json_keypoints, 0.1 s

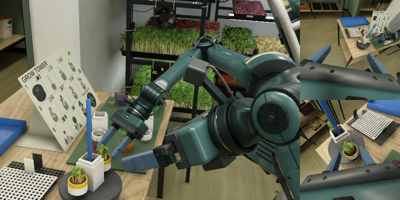R 490 -192 145, 61 49 -62, 63 -78 0, 56. L 384 271 439, 63 -54 -56, -66 -75 0, 110. Base. Camera 424 759 737, -5 -91 -41, -100 3 4
{"right": {"points": [416.7, -251.2, 220.3, 465.8, -162.6, 145.6, 513.4, -221.7, 145.4]}, "left": {"points": [308.9, 336.0, 506.2, 341.3, 221.9, 438.8, 426.8, 319.8, 439.3]}, "base": [0.0, 0.0, 0.000]}

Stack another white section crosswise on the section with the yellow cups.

{"right": {"points": [398.2, -278.4, 233.3, 446.8, -186.7, 158.6, 499.5, -257.0, 158.3]}, "left": {"points": [308.9, 335.8, 506.3, 341.3, 221.7, 438.8, 426.7, 319.7, 439.4]}}
